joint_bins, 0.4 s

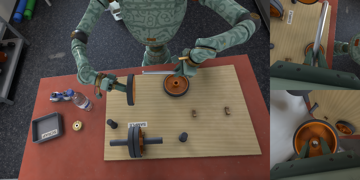R joints 73 29 -62 71 -68 62 -136, 588 -30 234, 14 95 -27, -59 -14 -80, 34. L joints 85 48 -66 98 138 -107 3, 472 177 218, 1 -45 -89, -99 -13 6, 17. Torso joints 456. Base. Camera 876 172 937, -37 -22 -90, -17 97 -17

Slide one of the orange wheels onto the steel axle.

113 158 128 199 120 91 175 57 128 128 128 128 128 128 127 0 128 128 128 128
